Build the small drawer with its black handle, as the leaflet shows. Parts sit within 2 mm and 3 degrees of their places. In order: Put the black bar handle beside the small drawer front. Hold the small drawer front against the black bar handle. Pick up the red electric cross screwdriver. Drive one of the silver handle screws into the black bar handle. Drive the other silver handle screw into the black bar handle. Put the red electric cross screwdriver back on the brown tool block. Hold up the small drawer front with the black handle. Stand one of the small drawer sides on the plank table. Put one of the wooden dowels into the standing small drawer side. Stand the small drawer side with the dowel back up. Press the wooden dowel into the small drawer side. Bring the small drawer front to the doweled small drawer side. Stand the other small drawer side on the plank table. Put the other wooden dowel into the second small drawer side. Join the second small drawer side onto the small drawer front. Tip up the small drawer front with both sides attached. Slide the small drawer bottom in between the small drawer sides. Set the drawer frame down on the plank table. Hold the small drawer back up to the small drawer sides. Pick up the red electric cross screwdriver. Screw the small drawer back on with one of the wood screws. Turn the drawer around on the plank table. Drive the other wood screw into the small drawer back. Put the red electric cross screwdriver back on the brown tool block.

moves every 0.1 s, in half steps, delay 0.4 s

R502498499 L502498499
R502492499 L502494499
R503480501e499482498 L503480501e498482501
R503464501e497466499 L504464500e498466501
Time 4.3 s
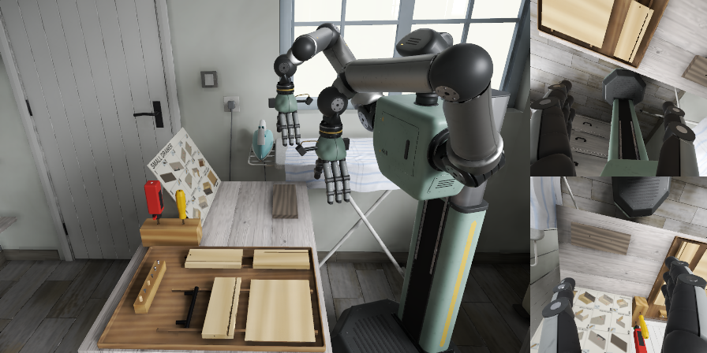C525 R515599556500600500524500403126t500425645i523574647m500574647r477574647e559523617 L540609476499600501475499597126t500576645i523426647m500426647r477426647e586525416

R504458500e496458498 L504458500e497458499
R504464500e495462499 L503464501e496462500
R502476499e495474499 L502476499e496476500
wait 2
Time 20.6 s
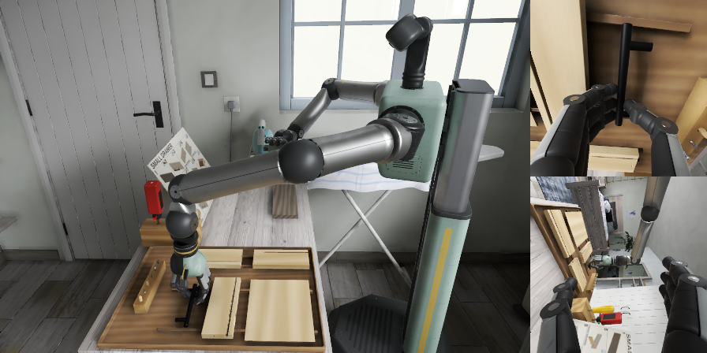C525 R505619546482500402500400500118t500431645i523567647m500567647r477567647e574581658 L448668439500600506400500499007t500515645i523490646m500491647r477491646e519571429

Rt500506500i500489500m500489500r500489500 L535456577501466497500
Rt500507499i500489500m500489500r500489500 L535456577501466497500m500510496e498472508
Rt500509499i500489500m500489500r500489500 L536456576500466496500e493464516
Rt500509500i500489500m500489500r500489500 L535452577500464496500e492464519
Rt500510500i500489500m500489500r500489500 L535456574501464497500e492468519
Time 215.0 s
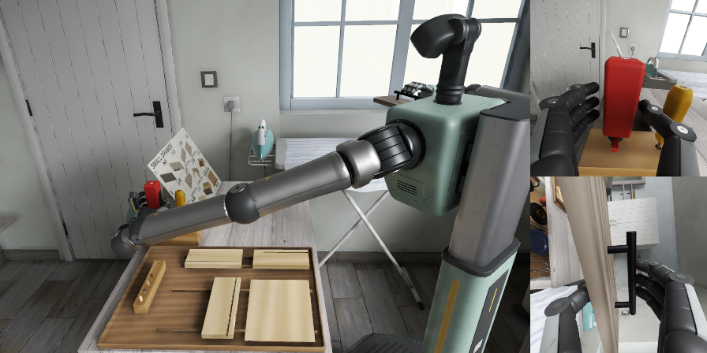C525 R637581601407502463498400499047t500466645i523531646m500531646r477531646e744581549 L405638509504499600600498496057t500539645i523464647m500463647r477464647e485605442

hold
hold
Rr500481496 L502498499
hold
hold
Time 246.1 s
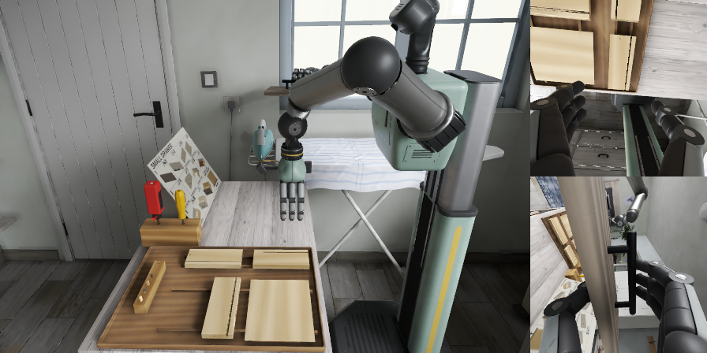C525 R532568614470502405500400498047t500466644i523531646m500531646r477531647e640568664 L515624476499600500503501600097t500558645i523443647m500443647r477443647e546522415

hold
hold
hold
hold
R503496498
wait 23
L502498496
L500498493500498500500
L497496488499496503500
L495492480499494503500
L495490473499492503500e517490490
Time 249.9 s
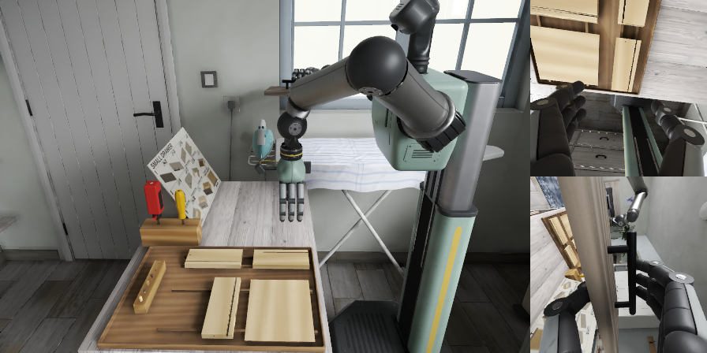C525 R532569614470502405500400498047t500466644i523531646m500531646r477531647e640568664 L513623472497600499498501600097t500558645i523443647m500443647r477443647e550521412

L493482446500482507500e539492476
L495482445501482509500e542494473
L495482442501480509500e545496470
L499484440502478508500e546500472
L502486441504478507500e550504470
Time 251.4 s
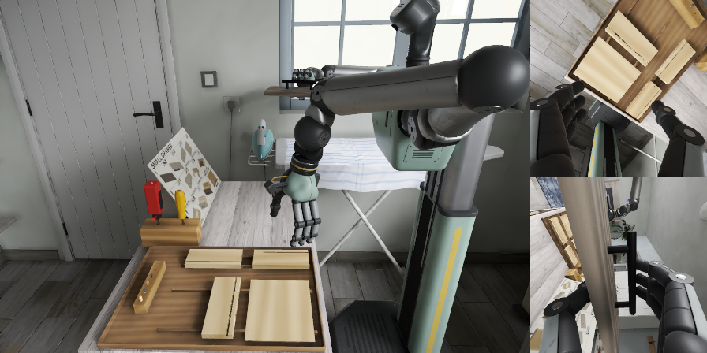C525 R532568614470502405500400498047t500466645i523531646m500531646r477531647e640568664 L510614431477597504445484582097t500558645i523443647m500443647r477443647e589528388

L503522512520488502500e516560481
L502524522520490502500e509566483
L499526533520494502500e502568485
L497526542520498502500e496566489
L498530550519502500500e486566492
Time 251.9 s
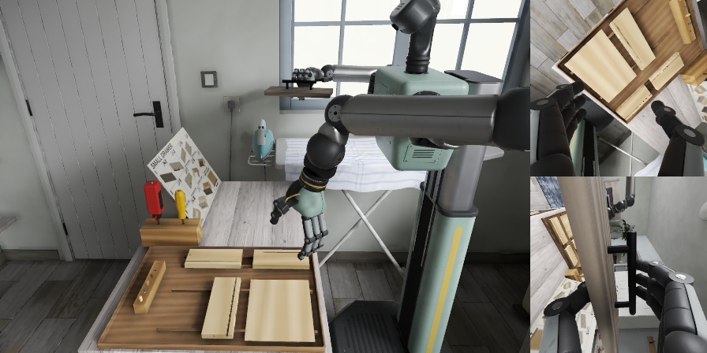C525 R532568614470502405500400498047t500466645i523531646m500531646r477531647e640568664 L512619429471594517434468568097t500558645i523443647m500443647r477443647e597543381

L497532560518506499500e470566497
L499532568514510496500
L500532574512514497500
L502532578511518496500e450550509
Re498500501 L506530580509522495500e438540514
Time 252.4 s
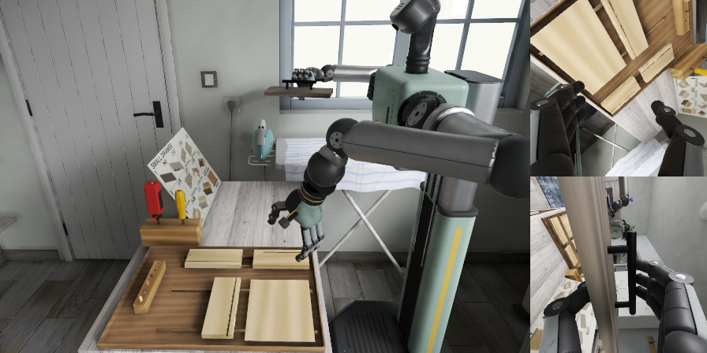C525 R532568614470502405500400498047t500466645i523531646m500531646r477531647e640568664 L511626440470589533433455559097t500558645i523443647m500443647r477443647e594561379

L508526579505524497500e434532519
L513526576502526496500e432526522
L514522571499526498500e429514526
L513518564495526499500e429506529
L516518558493528500500e429504533
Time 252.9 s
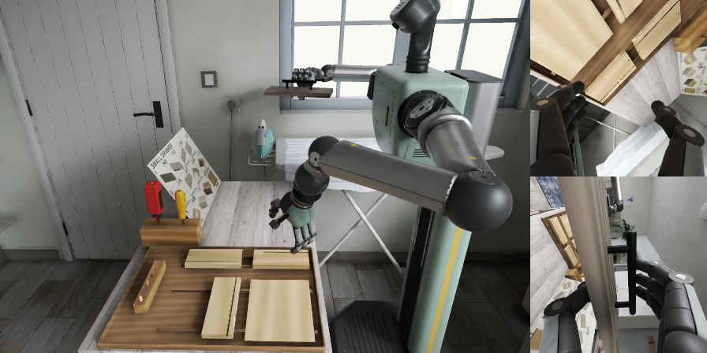C525 R532569614470502405500400498047t500466645i523531646m500531646r477531647e640568664 L511635462481586546441452565097t500558645i523443647m500443647r477443647e579574382

L517518548491526501500e437492531
L516518539488526500500e438482533
L515514528487524501500e438478537
L512514521485524502500e444476536
L512514512483522503500e447470536
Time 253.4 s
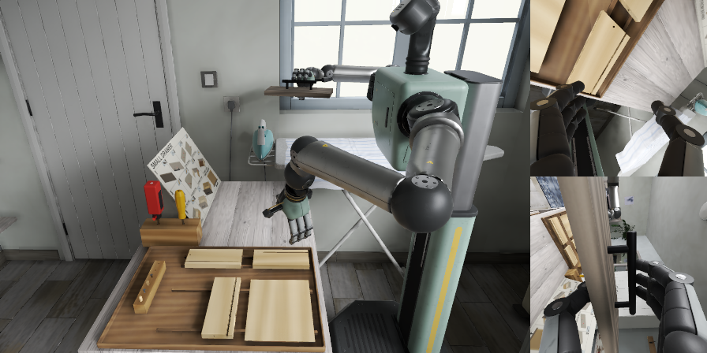C525 R532568614470502405500400498047t500466645i523531646m500531646r477531647e640568664 L514641479493588547457455578097t500558645i523443647m500443647r477443647e564576388

L508512502483520503500e454466532
L506510494481518504500e460462531
L503508489481516504500e466462532
L501506486481516504500e468460536
L499506482481514504500e472464531
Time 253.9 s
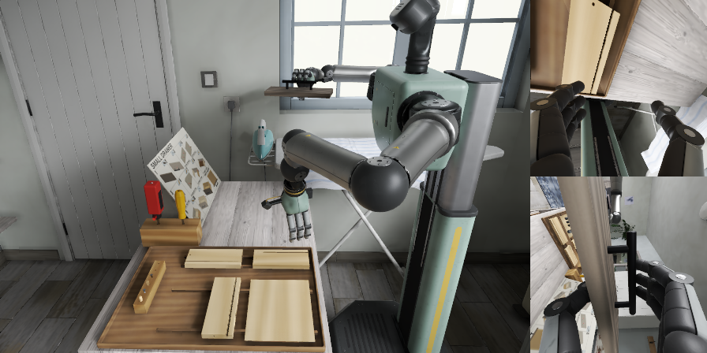C525 R532568614470502405500400498047t500466645i523531646m500531646r477531647e640568664 L518646487502594533479468592097t500558645i523443647m500443647r477443647e546568399

L498502480483512503500e477466528
L497500479485510502500e480464526
L496500477486508504500e486466523
L494500478487508505500e487472522
L496500481489506504500e490476518
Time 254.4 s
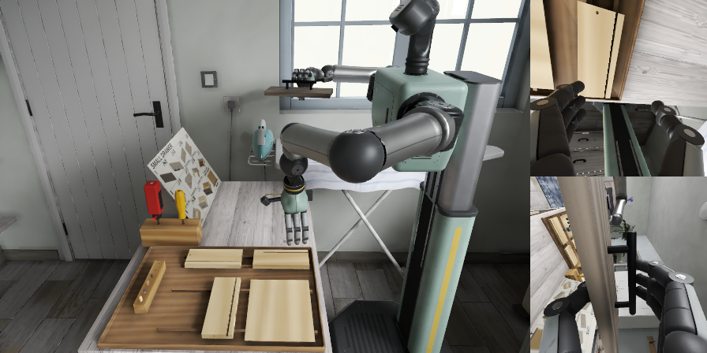C525 R532568614470502405500400498047t500466645i523531646m500531646r477531647e640569664 L517649484502599516494484599097t500558645i523443647m500443647r477443647e539558407

L497498483490504503500e492480514
L498498485492504502500e493488511
L498496489496502500500e495492508
L500498493497500499500e497492507
Le498498504
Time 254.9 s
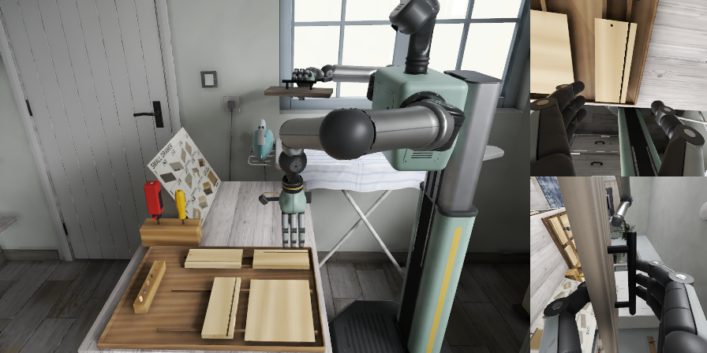C525 R532569614470502405500400498047t500466645i523531646m500531646r477531647e640569664 L516649479500600504501496600097t500558645i523443647m500443647r477443647e536550412

hold
hold
hold
hold
hold
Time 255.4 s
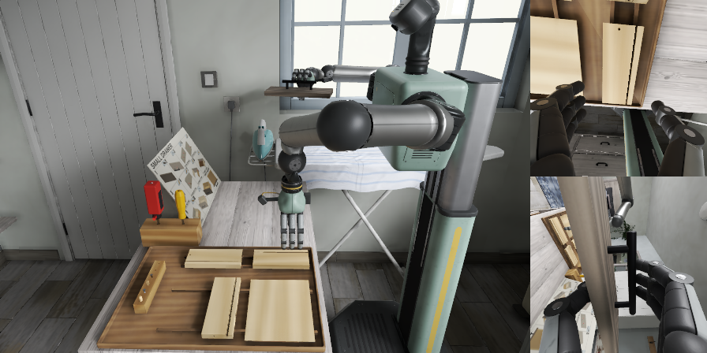C525 R532568614470502405500400498047t500466645i523531646m500531646r477531647e640568664 L515649477500600500503500600097t500558645i523443647m500443647r477443647e535549413

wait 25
L501502497
L501512497
L503524498
L503540498
L501552497501500502500
L501558497
L502556496
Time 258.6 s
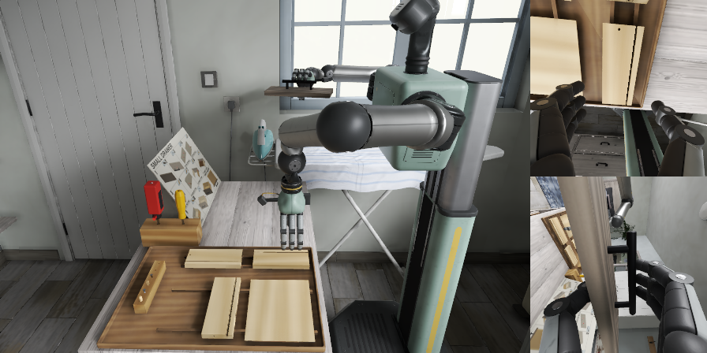C525 R532568614470502405500400498047t500466645i523531646m500531646r477531647e640568664 L515651477500600500503500600097t500558645i523443647m500443647r477443647e535550413

L502548496
L503540498
L503528498
L502518499
hold
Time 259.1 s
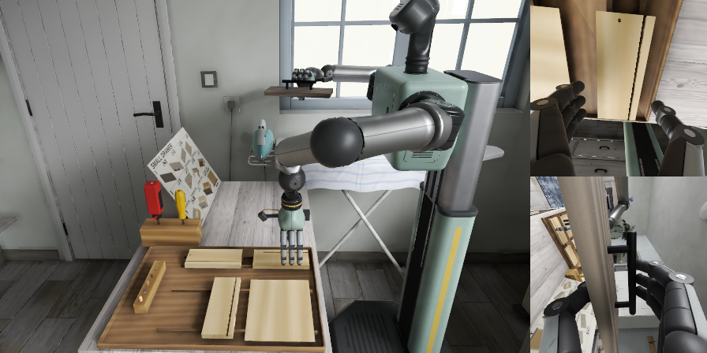C525 R532569614470502405500400498047t500466645i523531646m500531646r477531647e640568664 L515666477499600500503500600097t500558645i523443647m500443647r477443647e532560415

L502500496
Lt500496500i500501500r500501500
Lt500493500i500504500m500504500r500504500
Lt500494500
Lt500497500i500504500r500504500
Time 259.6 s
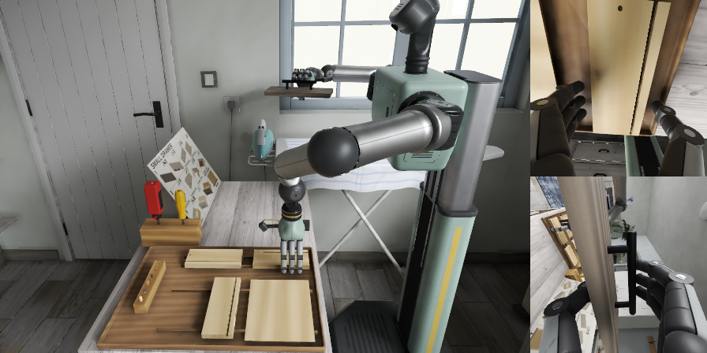C525 R532569614470502405500400498047t500466645i523531646m500531646r477531647e640568664 L515671477499600500503500600097t500558645i523443647m500443647r477443647e532562415

Li500504500m500504500r500505500
Lt500499500i500504500m500504500
Lt500498500i500504500m500504500r500505500
Lt500497500i500504500m500504500r500505500
L502500499t500497500i500504500m500504500r500505500
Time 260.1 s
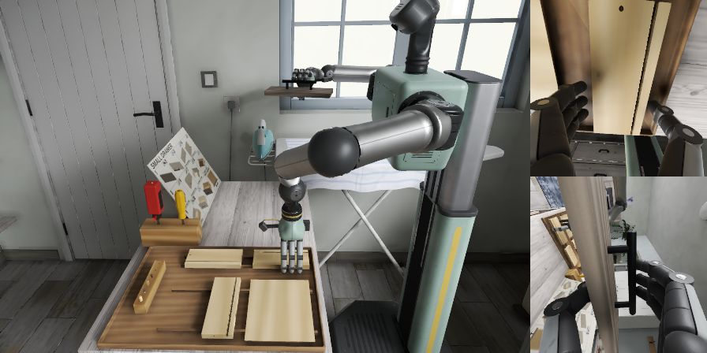C525 R532569614470502405500400498047t500466645i523531646m500531646r477531647e640568664 L515671476499600500503500600088t500553645i523447647m500447647r477447647e532562415

Lt500497500i500504500m500504500r500505500
Lt500496500i500505500m500504500r500505500
Lt500496500i500505500m500504500r500505500
Lt500496500i500505500m500504500r500505500
Lt500501500i500505500m500505500r500499500
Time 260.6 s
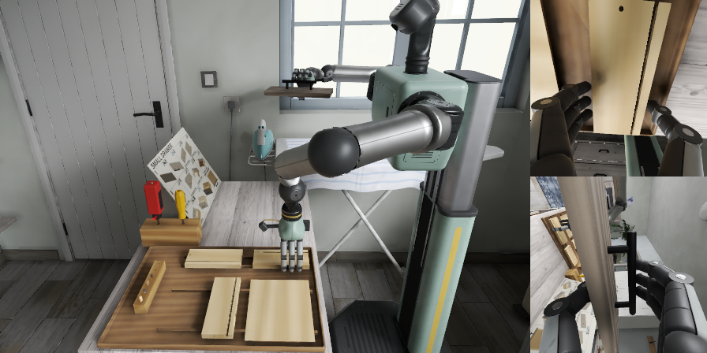C525 R532568614470502405500400498047t500466645i523531646m500531646r477531647e640568664 L515671477499600500503500600080t500551645i523453647m500453647r477455647e532562415

Li500500499m500505500r500499500
Li500499500m500500499
Lt500484499i500506499m500505499r500508499
Lt500469495i500515498m500513498r500516498
Lt500459490i500521497m500520497r500521497
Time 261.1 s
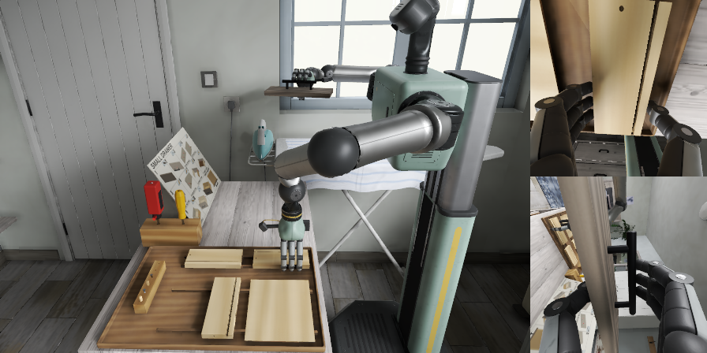C525 R532568614470502405500400498047t500466645i523531646m500531646r477531647e640568664 L515671477499600500503500600073t500549645i523458647m500458647r477458647e532562415

Li500521497m500521497
Lt500460489i500523496m500523496r500523496
hold
Rt500536486
hold
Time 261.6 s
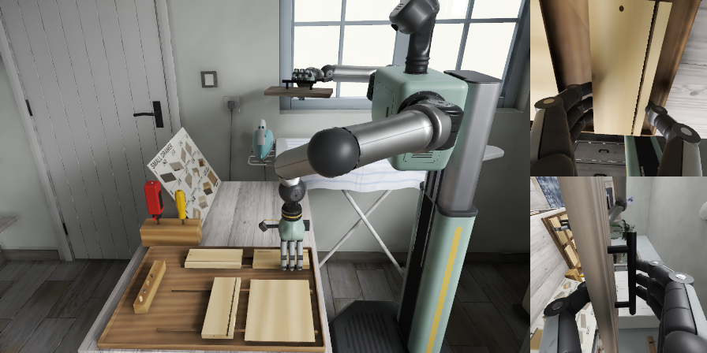C525 R532569614470502405500400498047t500466645i523531646m500531646r477531647e640568664 L515671477499600500503500600068t500545645i523459646m500459646r477459646e532562415

hold
hold
hold
L502488499
L502476499e502480496
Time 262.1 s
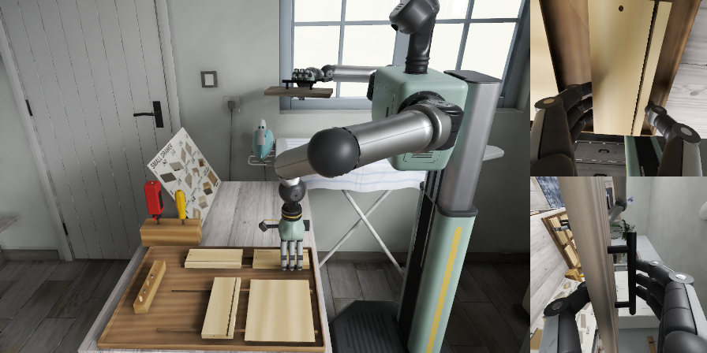C525 R532569614470502405500400498047t500466644i523531646m500531646r477531646e640568664 L515671477499600500503500600068t500545644i523459646m500459646r477459646e532562415

L502454499e507468491
L502434499e509460492
L500422500501496502500e513456490
L498420501502492503500e516458488
L495436508504486507500e514468492
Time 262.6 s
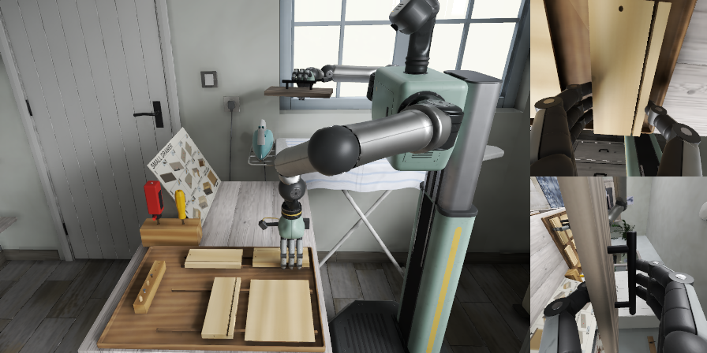C525 R532569614470502405500400498047t500466644i523531646m500531646r477531646e640568664 L515668477499600500503500600068t500545644i523459646m500459646r477459646e532559414

L491456512506480510500
L489472516507474512500
L488482519508472514500
L486486520509470515500
L488486519509468515500
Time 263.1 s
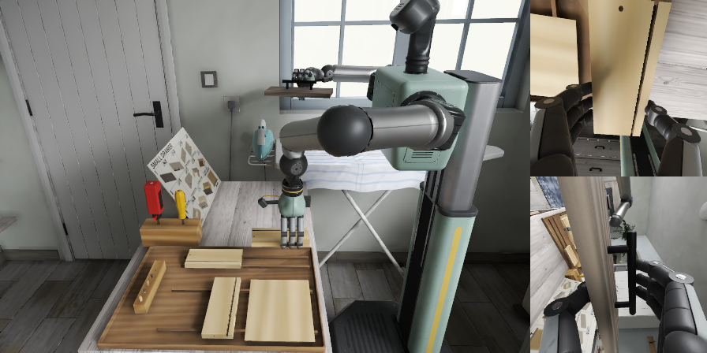C525 R532569614470502405500400498047t500466644i523531646m500531646r477531646e640569664 L514649478495600503494497600068t500545644i523459646m500459646r477459646e536549411

L488486519512468516500
L489488521514470515500
L488490519514470515500
L486488520515470514500
L486488520515470514500e493500509
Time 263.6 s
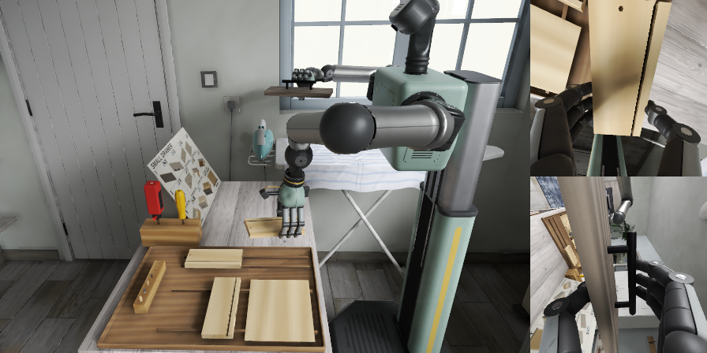C525 R532568614470502405500400498047t500466644i523531646m500531646r477531646e640568664 L509644484480598507467486594068t500545644i523459646m500459646r477459646e536549411

L486488520515472514500e493496509
L489488521517472513500
L488490519519472512500
L488490519519472512500
L488490519519472512500
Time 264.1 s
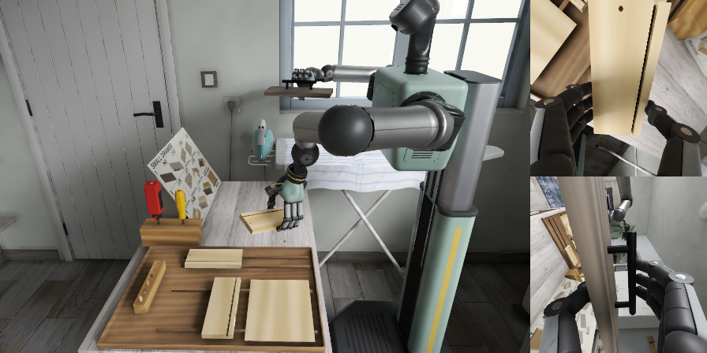C525 R532568614470502405500400498047t500466644i523531646m500531646r477531646e640568664 L505642490465593513445469578068t500545644i523459646m500459646r477459646e535550413

L488492519521474511500
L488492519522474513500
L488492519523474512500
L488494519525474511500
L486494520525476511500
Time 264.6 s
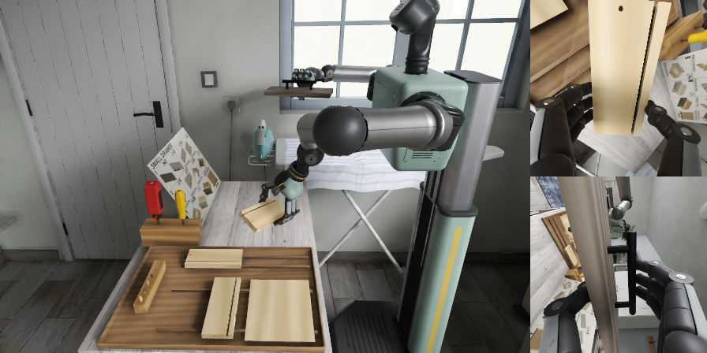C525 R532568614470502405500400498047t500466644i523531646m500531646r477531646e640568664 L501639496451585517432450553068t500545644i523459646m500459646r477459646e533552415

L486494520525476511500
L488494519525476511500e486512515
L488496519525478511500
L486496520527478510500
L489498521528480509500
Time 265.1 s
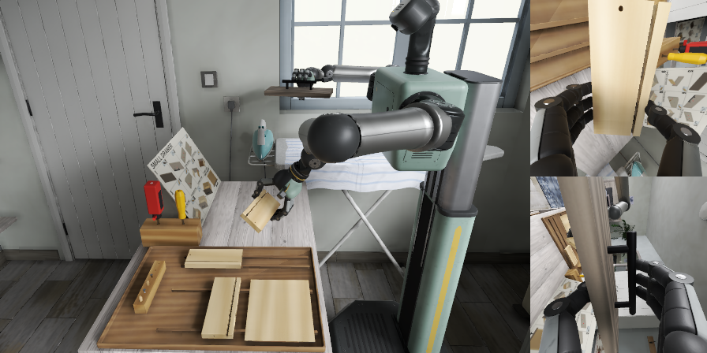C525 R532568614470502405500400498047t500466644i523531646m500531646r477531646e640568664 L496638502438575522428434522068t500545644i523459646m500459646r477459646e531557417

L489496521528480509500
L488496519528480509500
L487498522528482509500
L489500521530482508500e501514495
L490500518530484508500e493476511
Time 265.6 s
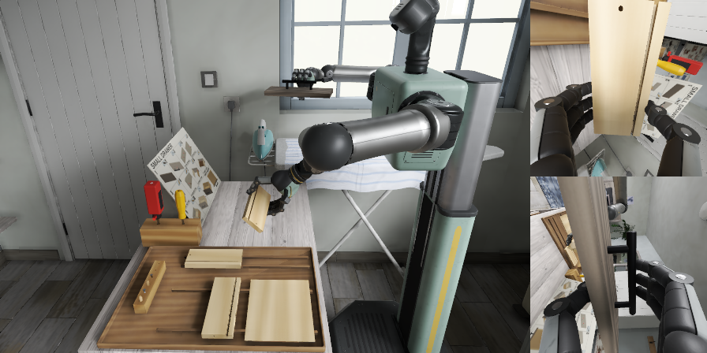C525 R532569614470502405500400498047t500466644i523531646m500531646r477531646e640568664 L492637508427563526433427489068t500545644i523459646m500459646r477459646e529564419

L490498518530486508500e474436542
L487498517530486508500e462420577
L484498516531486509500e458430600
L487498517526490508500e469484577
L490498511522492505500e481538535
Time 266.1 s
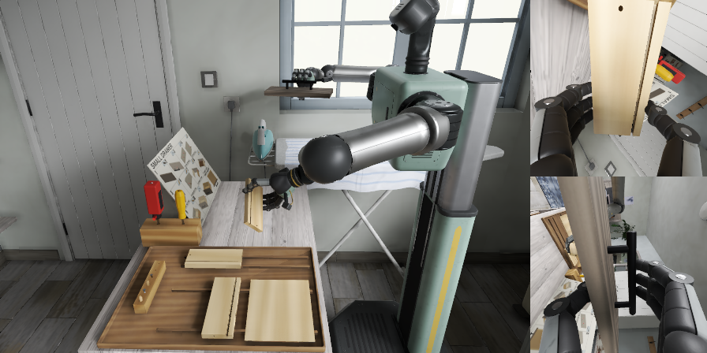C525 R532569614470502405500400498047t500466644i523531646m500531646r477531646e640568664 L488637514419552528441429460068t500545644i523459646m500459646r477459646e529566419

L491498505519494505500e489566516
L494498506517494506500e492574514
Re497496502 L490498511522492505500e492570530
L488502519529492506500e491570543
L484500524536492509500e502582534
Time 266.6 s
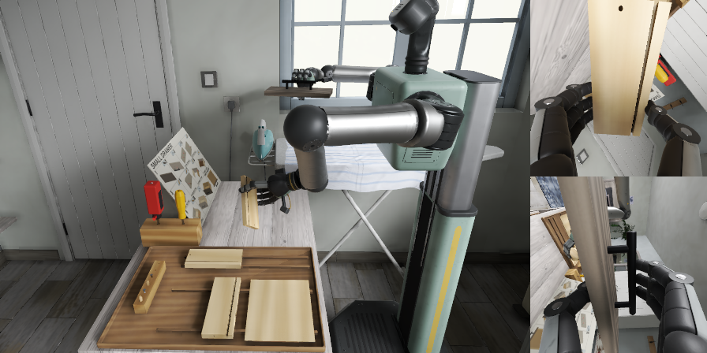C525 R532569614470502405500400498047t500466644i523531646m500531646r477531646e640569664 L484638520413539530451440437068t500545644i523459646m500459646r477459646e521563437

L487508524536492509500e521612499
L486504520536492509500e531608486
L487504517536492506500e531588493
L488502519536494506500e527570502
L487504522537496508500e526564505
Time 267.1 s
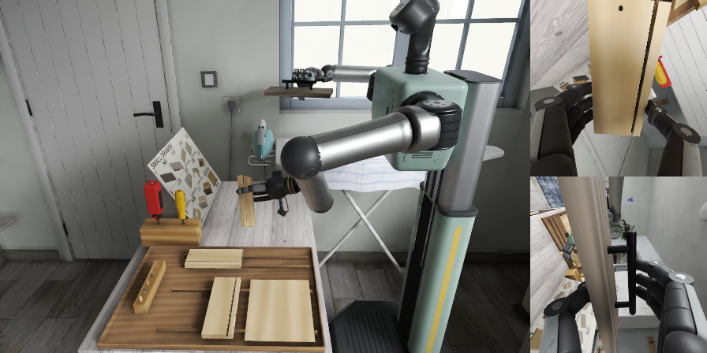C525 R532569614470502405500400498047t500466644i523531646m500531646r477531646e640568664 L480638524409526533459457420068t500545644i523459646m500459646r477459646e522585442

L487506522535498507500e527558507
Rt500536487 L489508521532498506500e528554511
L492516514526498505500e528552511
L495526510521500504500e530550508
L499528505511500503500e526540505
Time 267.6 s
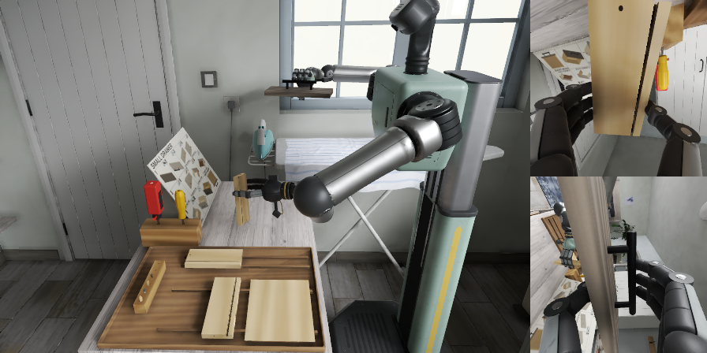C525 R532569614470502405500400498047t500466644i523531646m500531646r477531646e640568664 L475639530406510533466484407068t500545644i523459646m500459646r477459646e529606441

Rm500479494 L503524501e520526502
L503516498e512514500
Rr500479494 L502506496
hold
hold
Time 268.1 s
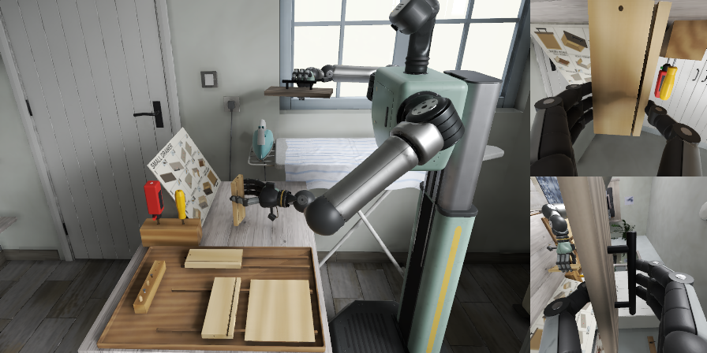C525 R532568614470502405500400498047t500466645i523531646m500531646r477531646e640568664 L473646533405500532468500405068t500545644i523459646m500459646r477459646e537617443

hold
hold
hold
L501496497
hold
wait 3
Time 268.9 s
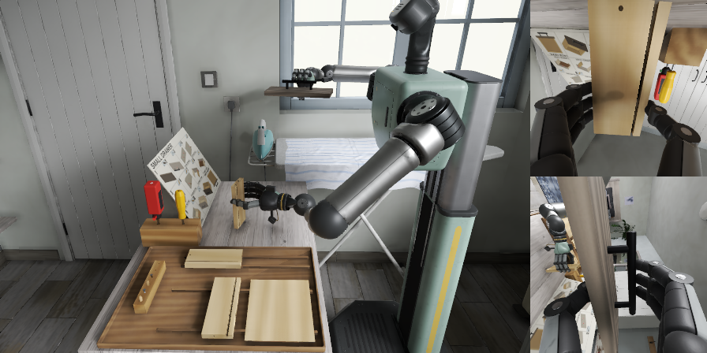C525 R532569614470502405500400498047t500466645i523531646m500531646r477531646e640568664 L473647533405501533467500405068t500545644i523459646m500459646r477459646e537618443

hold
hold
hold
L503498498
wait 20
L502506496502502499500
L503514498e513512495
L503514498e517518494
L503508498e512516497
hold
L501504497
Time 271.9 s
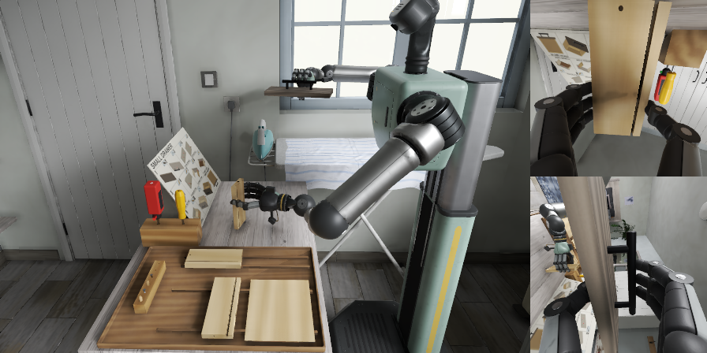C525 R532569614470502405500400498047t500466645i523531646m500531646r477531646e640568664 L473649533406501533467501406068t500545644i523459646m500459646r477459646e537618443

L501504497
hold
hold
hold
Lt500477497i500513499m500513499r500513499
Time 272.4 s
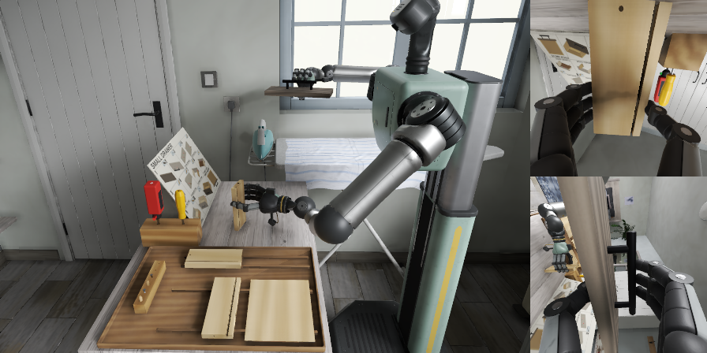C525 R532568614470502405500400498047t500466645i523531646m500531646r477531646e640568664 L473650533406500533467501406068t500545644i523459646m500459646r477459646e540621442

Lt500498500i500501500m500501500r500501500
Lt500501500i500499500m500499500r500499500
hold
Lt500501500i500499500m500499500r500499500
hold
Lt500504500i500496500m500496500r500496500
Lt500508500i500491500m500491500r500491500
Lt500509500i500489500m500489500r500489500
Lt500510500i500489500m500489500r500489500
Li500492500m500492500r500492500
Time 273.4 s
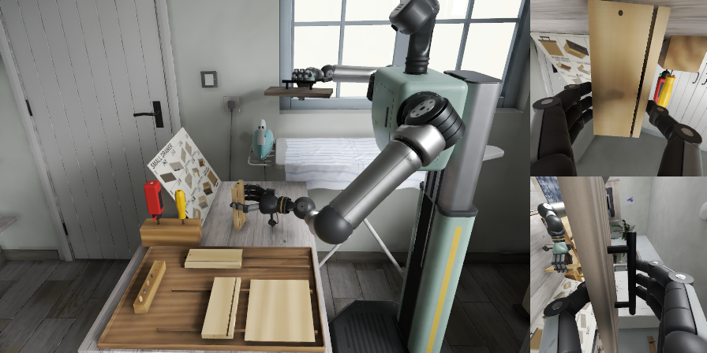C525 R532569614470502405500400498047t500466645i523531646m500531646r477531646e640569664 L473650533406501533467501406074t500548644i523456646m500456646r477456647e540621442

hold
Lm500498500
hold
hold
hold
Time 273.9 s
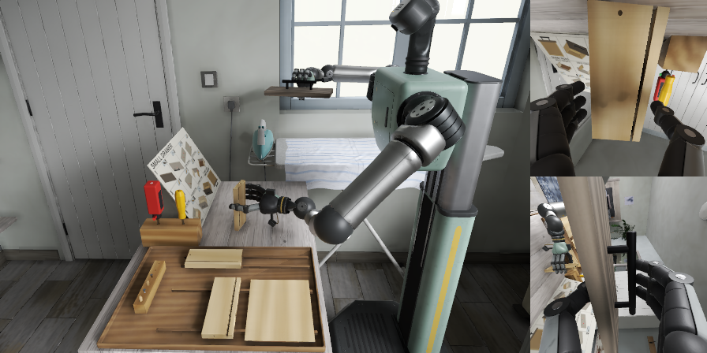C525 R532568614470502405500400498047t500466645i523531646m500531646r477531646e640569664 L473650533406501533467501406099t500559645i523442647m500442647r477442647e540621442

hold
hold
hold
L513500495e515512493
L527498491e528522485
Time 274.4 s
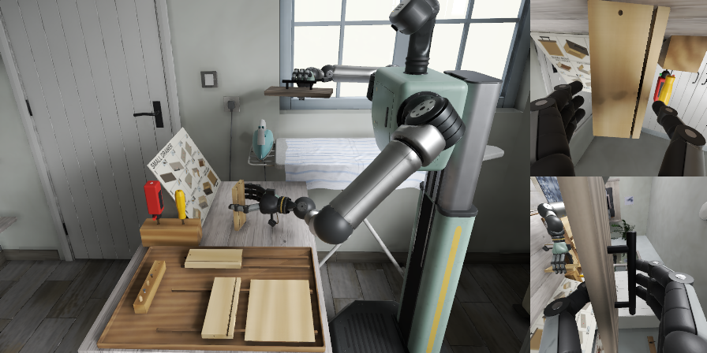C525 R532568614470502405500400498047t500466645i523531646m500531646r477531646e640569664 L473650533406501533467501406101t500560645i523441647m500441647r477441647e540621442

L542494484e535526477
L549486480e539524472
L547468481e541522471
L539452484503500501500e540520469
L528448488e534516475
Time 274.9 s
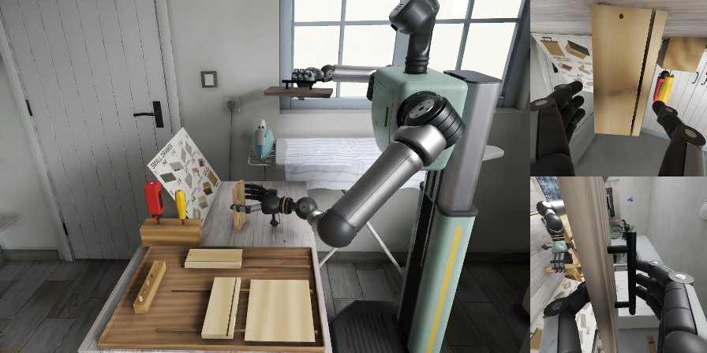C525 R532569614470502405500400498047t500466645i523531646m500531646r477531646e640568664 L477650532406501533467501406101t500560645i523441647m500441647r477441647e545625439

L516452492e526512485
L510472497e515506493
L503490498
hold
hold
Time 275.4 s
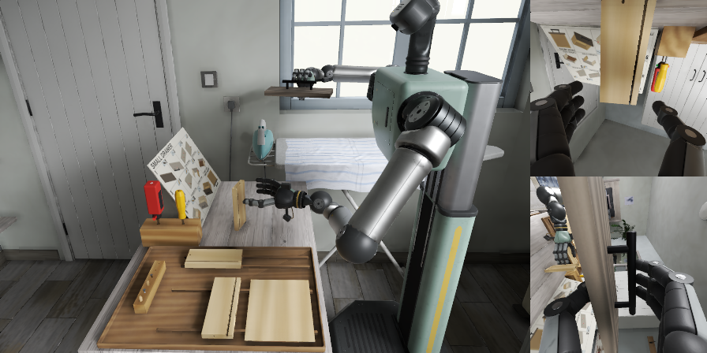C525 R532568614470502405500400498047t500466645i523531646m500531646r477531646e640568664 L487640528406501534466501406101t500560645i523441647m500441647r477441647e555630431

L503498498
hold
hold
hold
hold
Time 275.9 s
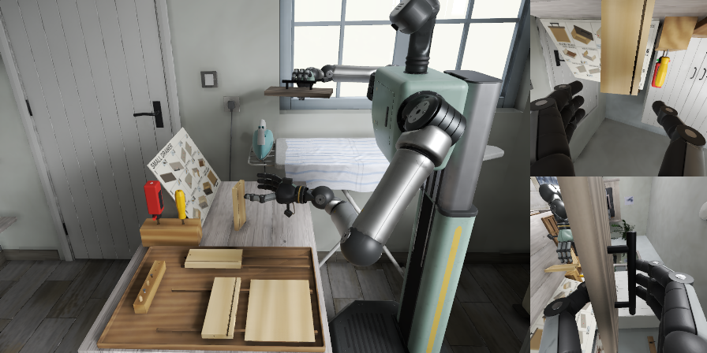C525 R532569614470502405500400498047t500466645i523531646m500531646r477531646e640568664 L487638528406501534466501406101t500560645i523441647m500441647r477441647e556630431

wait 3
Lt500503501i500492499m500497500r500492499
Lt500509502i500479496m500492501r500479496
Lt500511501i500466488m500488500r500466489
Lt500510500i500467485m500489499r500468485
Lt500508499i500477487m500493499r500479487
Lm500497500r500489491
hold
Li500499499
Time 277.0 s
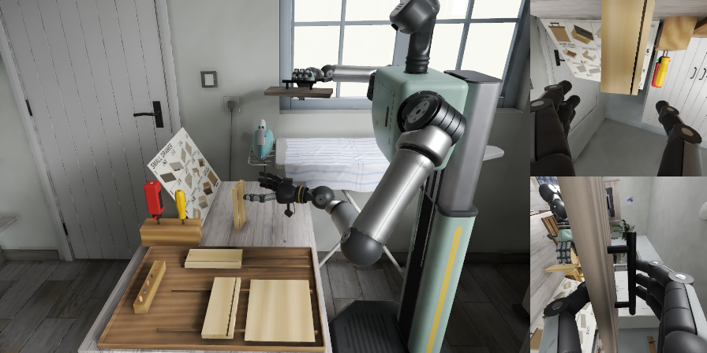C525 R532569614470502405500400498047t500466645i523531646m500531646r477531646e640568664 L487638528406501534466501406121t500569646i523414640m500431647r477413640e556630431

hold
hold
hold
hold
L498500492505498497500t500498500m500502500e512508497
